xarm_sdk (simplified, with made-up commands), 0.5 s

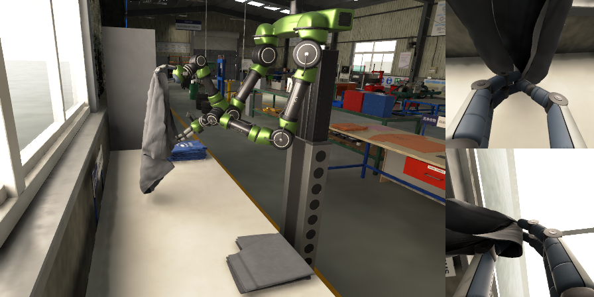R 675 -152 680, 95 32 5, -5 -2 100, 0, tips 0 -5 145, 12 5 148, -12 4 147. L 583 -124 355, 81 -14 -57, -17 -99 -1, 0, tips 0 2 140, 12 -6 144, -12 -6 144. Base. Camera 813 1371 746, -29 -91 -28, -96 29 3
right.set_servo_cartesian([674.8, -152.0, 679.9, 87.1, -0.5, 108.5])
right.set_gripper_position(0)
right.move_thumb(0.0, -4.6, 145.4)
right.move_index(11.5, 4.7, 147.7)
right.move_middle(-11.5, 4.2, 146.6)
left.set_servo_cartesian([582.8, -123.6, 355.0, -179.4, -55.1, -10.3])
left.set_gripper_position(0)
left.move_thumb(0.0, 2.1, 140.0)
left.move_index(11.5, -6.2, 143.7)
left.move_middle(-11.5, -5.5, 144.0)
base.move(0.0, 0.0, 0.0)

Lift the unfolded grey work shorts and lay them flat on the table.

right.set_servo_cartesian([681.4, -164.8, 671.4, 89.0, -10.1, 104.3])
right.move_thumb(0.0, 27.7, 122.9)
right.move_index(11.5, -22.4, 131.3)
right.move_middle(-11.5, -21.6, 132.0)
left.set_servo_cartesian([593.4, -80.8, 362.4, -165.6, -54.4, -25.1])
left.move_thumb(0.0, -15.9, 128.5)
left.move_index(11.5, 10.7, 135.0)
left.move_middle(-11.5, 12.2, 134.8)
base.move(0.0, -0.1, 0.0)
